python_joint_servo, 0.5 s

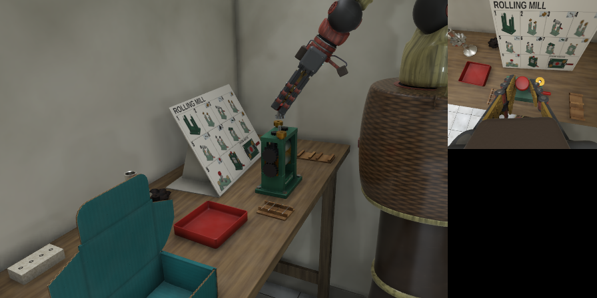R joints -35 -44 77 116 -91 13 111, 387 175 264, 55 11 -83, 20 -98 0, 32. Torso joints 386. Camera -4 1128 490, 50 -80 -33, -85 -52 -5
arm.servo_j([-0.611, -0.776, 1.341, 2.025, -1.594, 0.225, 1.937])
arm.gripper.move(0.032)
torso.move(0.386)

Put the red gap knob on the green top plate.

arm.servo_j([-0.607, -0.813, 1.393, 2.008, -1.624, 0.227, 1.958])
arm.gripper.move(0.021)
